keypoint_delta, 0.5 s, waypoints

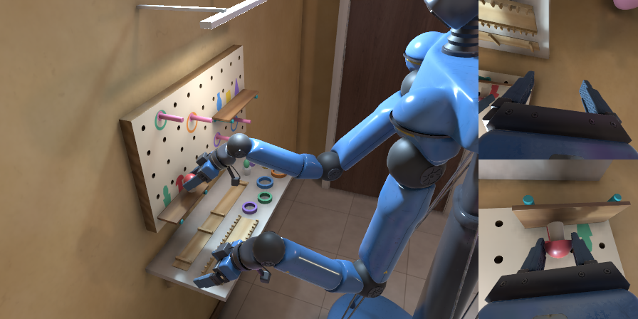R -193 708 971, -75 65 12, -16 0 -99, 50. L -116 771 657, -70 64 32, -41 0 -91, 90. Base. Camera 949, -2 54 84, 100 5 0

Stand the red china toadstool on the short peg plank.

R494510502500500494502500506 L500500500 B500500500
